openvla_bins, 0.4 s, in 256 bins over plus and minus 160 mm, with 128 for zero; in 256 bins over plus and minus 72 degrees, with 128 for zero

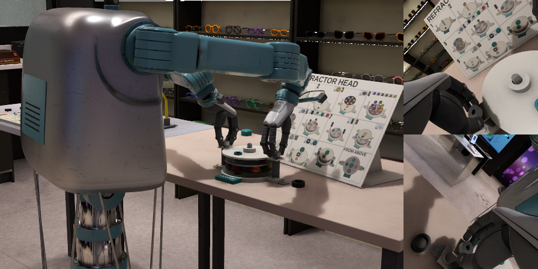R 204 47 1680, 0 98 21, -70 15 -70, 23, tips 15 27 124, 24 65 125, 7 64 125. L 69 19 1815, 0 98 21, -65 16 -74, 20, tips 15 -29 124, 24 -64 125, 6 -64 125. Base. Camera 1340, 0 -98 -21

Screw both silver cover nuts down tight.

127 128 128 128 191 142 14 128 133 127 128 127 128 128 126 127 128 128 128 128 191 142 9 128 124 127 128 130 127 128 130 127 128 128 128
